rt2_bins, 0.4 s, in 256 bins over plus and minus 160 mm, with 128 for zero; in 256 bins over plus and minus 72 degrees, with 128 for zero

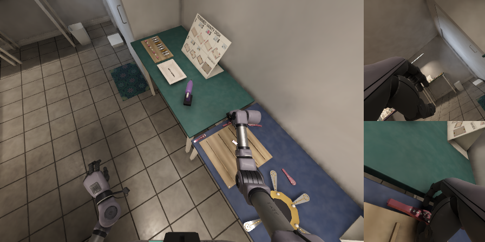R 565 -351 -2, -16 -12 -98, 95 24 -18, 18, tips 16 23 108, 23 70 110, 5 43 74, -11 40 66, -27 38 60. L 261 400 144, 63 44 -64, -53 -37 -77, 34, tips 15 -22 125, 23 -72 125, 5 -72 125, -11 -40 66, -27 -38 59. Base. Head 0 66. Camera 220 0 786, 41 0 -91, 0 -100 0

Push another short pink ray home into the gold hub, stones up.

0 127 127 125 128 129 128 205 128 128 128 128 128 128 128 128 128 128 128 128 128 128 128 128 128 128 128 128 128 163 128 128 128 128 128 128 128 128 128 128 128 128 128 128 128 128 128 128 128 128
